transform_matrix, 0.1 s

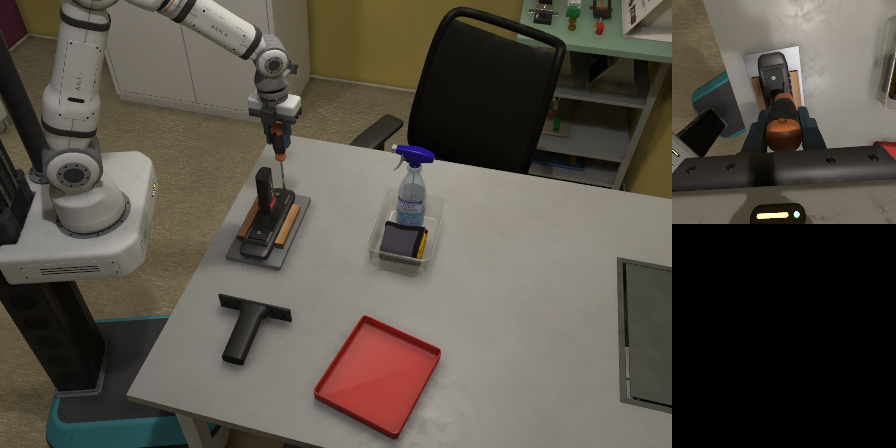R 489 117 252, 1 0 -100, 91 -41 1, 32. Base. Camera 551 -1079 1199, 4 69 -72, 100 -7 -1
matrix: 0.406 0.914 0.009 0.489 0.914 -0.406 0.005 0.117 0.008 0.006 -1.000 0.252; gripper: 0.032
base: 0.000 0.000 0.000

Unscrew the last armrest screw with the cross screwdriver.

matrix: 0.793 0.610 0.010 0.500 0.610 -0.793 0.000 0.094 0.008 0.006 -1.000 0.265; gripper: 0.022
